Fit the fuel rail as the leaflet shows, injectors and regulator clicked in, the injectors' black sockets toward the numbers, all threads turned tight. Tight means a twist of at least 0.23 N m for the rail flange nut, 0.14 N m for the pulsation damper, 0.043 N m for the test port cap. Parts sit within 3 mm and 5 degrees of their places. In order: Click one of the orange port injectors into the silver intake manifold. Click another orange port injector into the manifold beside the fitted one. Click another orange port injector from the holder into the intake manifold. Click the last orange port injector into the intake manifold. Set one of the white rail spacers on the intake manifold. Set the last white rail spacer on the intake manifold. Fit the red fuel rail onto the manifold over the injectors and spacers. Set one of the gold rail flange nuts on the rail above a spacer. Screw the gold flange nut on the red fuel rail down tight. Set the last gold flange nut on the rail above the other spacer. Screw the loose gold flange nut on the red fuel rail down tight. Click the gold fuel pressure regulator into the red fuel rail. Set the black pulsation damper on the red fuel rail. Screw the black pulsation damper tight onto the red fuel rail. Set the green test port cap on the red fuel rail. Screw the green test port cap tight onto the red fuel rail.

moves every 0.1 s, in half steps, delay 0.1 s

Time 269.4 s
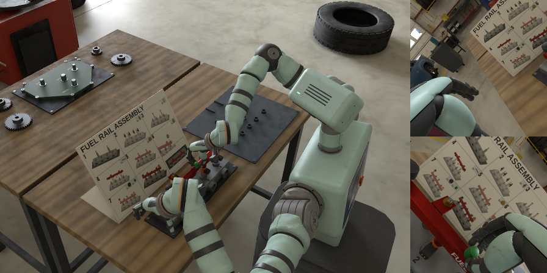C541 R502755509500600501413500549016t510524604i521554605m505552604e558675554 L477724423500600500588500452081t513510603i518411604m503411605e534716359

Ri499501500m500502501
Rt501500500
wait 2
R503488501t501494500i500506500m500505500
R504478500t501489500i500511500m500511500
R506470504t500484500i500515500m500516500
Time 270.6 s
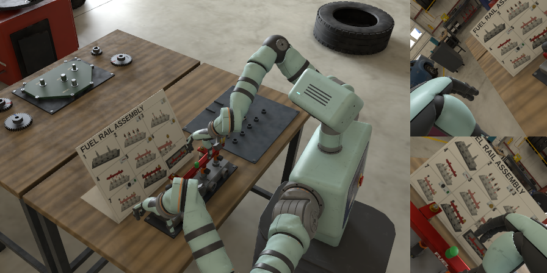C541 R505743513500600500413500549058t513504604i520575606m505575606e565668558 L477724423500600500588500452081t513510603i518411604m503411605e534716359

R564446572
R569458579
R572468580501502497500
R572476580
R567482578
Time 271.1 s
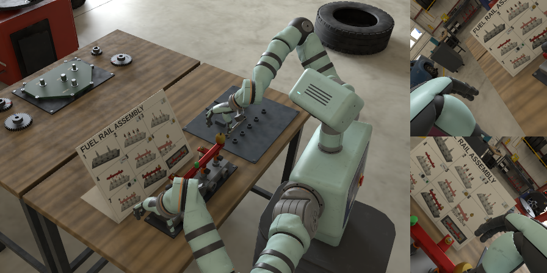C541 R522730532499600500413499549060t513503604i520576606m505575606e587662577 L477724423500600500588500452081t513510603i518411604m503411605e534716359

R564486572
R555490561
R543492549
R533494536
R523496523
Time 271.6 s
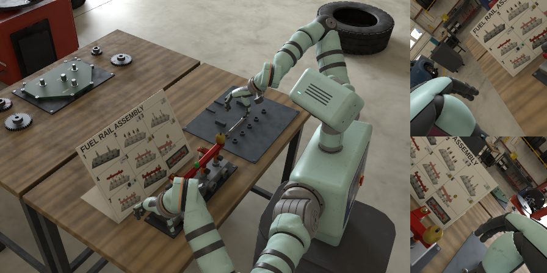C541 R537727550500600500413500549060t513503604i520576606m505575606e609667591 L478724423500600500588500452081t513510603i518411604m503411605e534716359

R512498512
hold
hold
hold
hold
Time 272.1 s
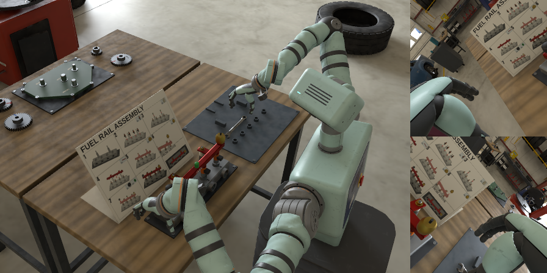C541 R540727553501600501413500549060t513503604i520576606m505575606e613668593 L477724423500600500588500452081t513510603i518411604m503411605e534716359

hold
hold
hold
hold
hold
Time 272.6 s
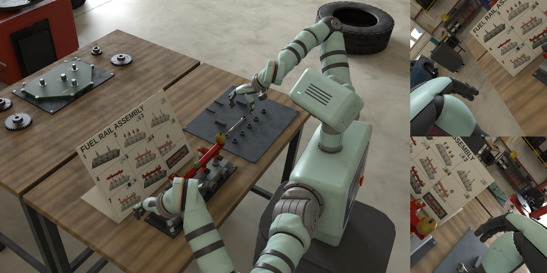C541 R540727553501600501413500549060t513503604i520576606m505575606e613668593 L477724423500600500588500452081t513510603i518411604m503411605e534716359

hold
hold
hold
hold
hold
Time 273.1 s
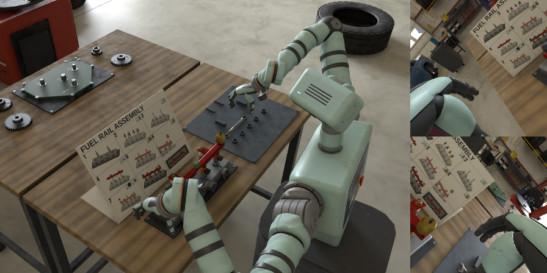C541 R540727553501600501413500549060t513503604i520576606m505575606e613668593 L477724423500600500588500452081t513510603i518411604m503411605e534716359

done
